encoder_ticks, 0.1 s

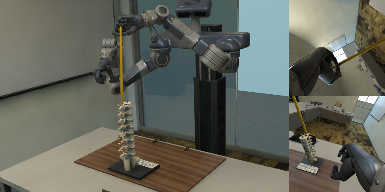R joints 42 66 -33 101 57 -100 40, 532 -209 371, 9 42 -90, 99 -8 6, 20, tips 17 23 107, 17 71 107, 6 44 74, -10 40 66, -21 39 60. L joints 12 107 -53 69 44 -66 -45, 667 19 635, 92 31 -22, -32 95 0, 0, tips 18 -35 107, 19 -54 109, 6 -45 62, -10 -43 56, -22 -42 51. Torso joints 556. Base. Camera 1765 1023 780, -75 -61 -27, -62 78 -6
2528,2798,1675,3202,2699,912,2507,20,17,23,107,17,71,107,6,44,74,-10,40,66,-21,39,60,2180,3270,1443,2835,2554,1300,1540,0,18,-35,107,19,-54,109,6,-45,62,-10,-43,56,-22,-42,51,556,0,0,2048

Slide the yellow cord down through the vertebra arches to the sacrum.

2528,2798,1675,3202,2699,912,2507,20,17,23,107,17,71,107,6,44,74,-10,41,66,-21,39,60,2183,3271,1450,2834,2564,1291,1537,0,18,-40,104,20,-49,106,6,-45,63,-10,-43,56,-21,-41,52,556,0,0,2048
